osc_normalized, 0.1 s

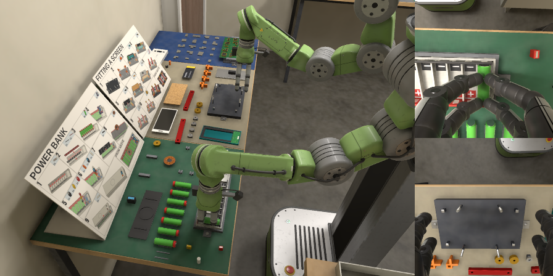R 447 -335 138, 0 0 -100, 0 100 0, 126, tips 18 -74 147, 18 74 147, -18 74 147, -18 -74 147. L 497 284 45, 0 0 -100, 2 100 0, 0, tips 19 8 147, 18 -9 147, -18 -8 147, -18 7 147. Base. Camera 433 826 899, 10 -71 -69, -99 -15 1

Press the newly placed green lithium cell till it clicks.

[0.000, 0.000, 0.000, 0.000, 0.000, 0.000, -1.00, 0.000, 0.000, 0.000, 0.000, 0.000, 0.000, 0.000, 0.000, 0.000, 0.000, 0.000, 0.000, 0.000, 0.000, -0.010, 0.000, 0.000, 0.000, 0.99, 0.000, -0.009, -0.009, 0.000, 0.017, -0.012, 0.000, 0.015, -0.012, 0.000, -0.022, -0.014, 0.000, 0.000, 0.000]
